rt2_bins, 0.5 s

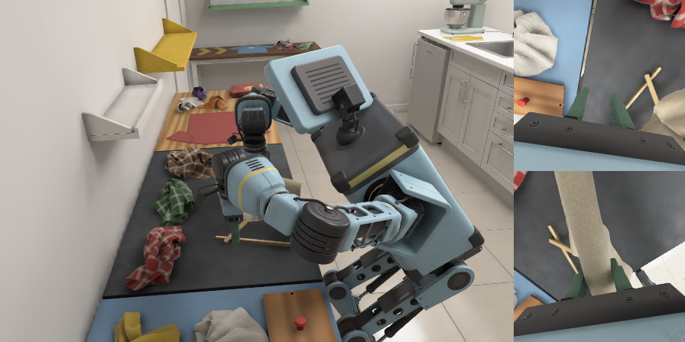R 430 -46 950, 1 -1 -100, -42 -91 0, 38. L 500 197 940, 0 0 -100, 2 -100 0, 39. Base. Camera 476 1108 1600, -4 -88 -46, -100 7 -4

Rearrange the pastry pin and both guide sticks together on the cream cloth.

0 128 128 130 128 128 128 180 143 83 105 122 156 170 166 128 128 128
